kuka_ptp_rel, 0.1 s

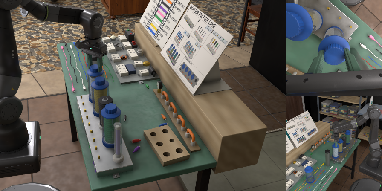R joints -33 20 90 0 70 168, 446 177 206, 0 0 -100, -71 70 0, 43. Torso joints 395. Base. Camera 330 -1165 957, 21 80 -56, 97 -23 2

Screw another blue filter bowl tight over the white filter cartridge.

GRIP(58.0)
